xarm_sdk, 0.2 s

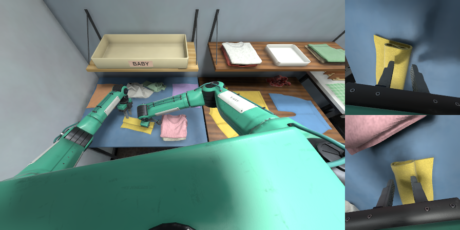R 515 86 61, 20 2 -98, -89 43 -17, 34. L 611 234 48, -33 4 -94, 85 -42 -32, 34. Base. Camera 122 -11 806, 49 -9 -87, -18 -98 0
right.set_servo_cartesian([514.8, 85.8, 61.2, -170.1, 5.7, -114.9])
right.set_gripper_position(264)
left.set_servo_cartesian([611.5, 234.2, 47.5, -161.5, 5.7, 65.8])
left.set_gripper_position(266)
base.move(0.0, 0.0, 0.0)

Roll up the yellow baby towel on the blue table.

right.set_servo_cartesian([522.2, 81.5, 60.1, -177.4, 5.8, -115.2])
left.set_servo_cartesian([612.4, 233.9, 46.1, -161.0, 5.9, 65.9])
base.move(-0.1, -0.2, 0.0)
